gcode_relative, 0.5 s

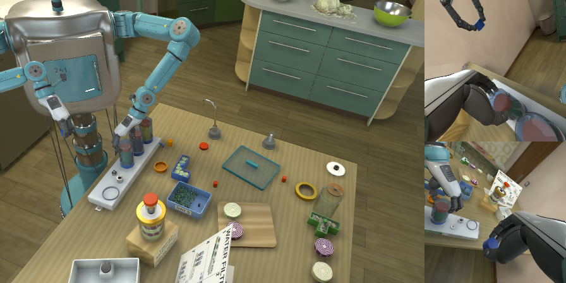R 376 -77 279, 0 0 -100, 96 28 0, 22, tips 15 25 124, 21 62 125, 4 62 125. L 390 125 157, 0 0 -100, -41 91 0, 51, tips 13 -15 124, 21 -81 125, 3 -81 125. Base. Camera 1391 -49 1146, -63 36 -69, 42 90 9

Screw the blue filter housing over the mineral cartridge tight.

T1 G91 G1 X0.0 Y0.0 Z0.0 A0.0 B0.0 C0.0 S7.5
T2 G91 G1 X1.7 Y-0.2 Z1.2 A-0.2 B-0.3 C-9.8 S36.0
T2 M100 (thumb) 1.3 0.0 0.6
